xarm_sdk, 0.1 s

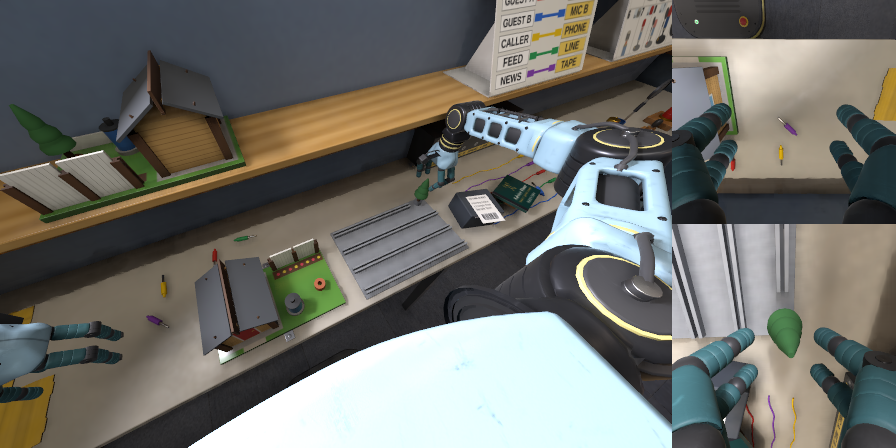R 476 -555 896, 8 0 -100, 100 0 8, 49, tips 19 -32 131, 19 33 131, -19 33 131, -19 -33 131. L 326 329 993, 0 0 -100, 1 100 0, 88, tips 18 52 131, 19 -52 131, -19 -52 131, -19 52 131. Base. Head -26 54. Camera 117 -33 1413, 52 -26 -81, -44 -90 0
right.set_servo_cartesian([475.9, -555.3, 896.2, 175.6, -0.3, 89.9])
right.set_gripper_position(374)
right.move_thumb(18.5, -32.3, 131.3)
right.move_index(18.6, 33.0, 131.2)
right.move_middle(-18.6, 32.7, 131.3)
right.move_ring(-18.6, -32.8, 130.9)
left.set_servo_cartesian([326.0, 329.3, 993.0, -180.0, -0.1, 179.4])
left.set_gripper_position(671)
left.move_thumb(18.5, 52.1, 130.9)
left.move_index(18.6, -52.3, 131.2)
left.move_middle(-18.6, -52.1, 131.0)
left.move_ring(-18.6, 51.7, 131.2)
base.move(0.0, 0.0, 0.0)
head.move(-26.1, 54.4)

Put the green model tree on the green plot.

right.set_servo_cartesian([478.7, -554.4, 870.4, 175.6, -0.2, 89.9])
right.set_gripper_position(310)
right.move_thumb(18.5, -27.3, 131.3)
right.move_index(18.6, 28.0, 131.2)
right.move_middle(-18.6, 27.7, 131.3)
right.move_ring(-18.6, -27.8, 130.9)
left.set_servo_cartesian([326.3, 329.3, 992.9, -179.9, -0.1, 179.4])
left.set_gripper_position(673)
left.move_thumb(18.5, 51.5, 130.9)
left.move_index(18.6, -52.7, 131.4)
left.move_middle(-18.6, -51.7, 131.0)
left.move_ring(-18.6, 51.5, 131.1)
base.move(0.0, 0.1, 0.0)
